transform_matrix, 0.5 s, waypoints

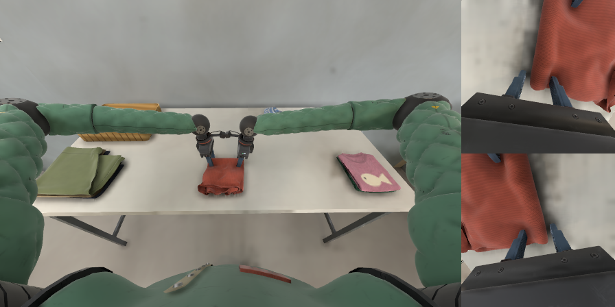R 628 -41 821, -7 18 -98, 99 -7 -9, 48. L 633 95 821, -10 -17 -98, -99 5 9, 48. Base. Head 0 48. Camera 143 1 1423, 66 0 -75, 0 -100 0
right matrix: 0.083 0.994 -0.074 0.628 0.981 -0.069 0.180 -0.041 0.174 -0.088 -0.981 0.821; gripper: 0.048
left matrix: -0.034 -0.995 -0.096 0.633 -0.984 0.050 -0.170 0.095 0.174 0.089 -0.981 0.821; gripper: 0.048
base: 0.000 0.000 0.000
head: 0.001 0.836

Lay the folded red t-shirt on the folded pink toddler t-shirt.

right matrix: 0.082 0.994 -0.071 0.633 0.981 -0.069 0.180 -0.041 0.174 -0.085 -0.981 0.821; gripper: 0.023
left matrix: -0.034 -0.995 -0.093 0.638 -0.984 0.050 -0.171 0.095 0.175 0.086 -0.981 0.820; gripper: 0.023
head: 0.001 0.835
